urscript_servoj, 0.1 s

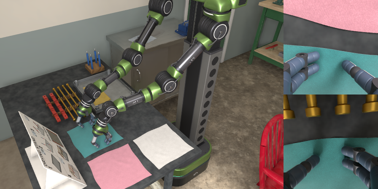R joints -12 40 42 -12 -42 -162, 741 -93 817, 0 0 -100, -100 0 0, 37, tips 0 -27 145, 12 26 147, -12 26 147. L joints -11 38 44 -11 -44 -162, 737 105 817, 0 0 -100, 100 2 0, 37, tips 0 27 145, 12 -27 147, -12 -27 147. Torso joints 654. Base. Camera 1113 1041 1918, -46 -65 -61, -82 57 0
servoj([-0.2130, 0.6926, 0.7248, -0.2042, -0.7364, -2.8204]) # right
rq_move(181) # right
set_thumb([0.000, -0.027, 0.145]) # right
set_index([0.012, 0.026, 0.147]) # right
set_middle([-0.012, 0.026, 0.147]) # right
servoj([-0.1967, 0.6657, 0.7743, -0.1989, -0.7629, -2.8274]) # left
rq_move(180) # left
set_thumb([0.000, 0.027, 0.145]) # left
set_index([0.012, -0.027, 0.147]) # left
set_middle([-0.012, -0.027, 0.147]) # left
set_torso([0.654])
set_base([0.000, 0.000, 0.0000])

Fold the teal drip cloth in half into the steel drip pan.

servoj([-0.2121, 0.6982, 0.7055, -0.2063, -0.7242, -2.8179]) # right
rq_move(180) # right
set_thumb([0.000, -0.028, 0.145]) # right
set_index([0.012, 0.027, 0.146]) # right
set_middle([-0.012, 0.027, 0.146]) # right
servoj([-0.1961, 0.6717, 0.7535, -0.2010, -0.7494, -2.8242]) # left
set_thumb([0.000, 0.027, 0.146]) # left
set_middle([-0.012, -0.026, 0.147]) # left
set_base([0.000, 0.000, 0.0003])
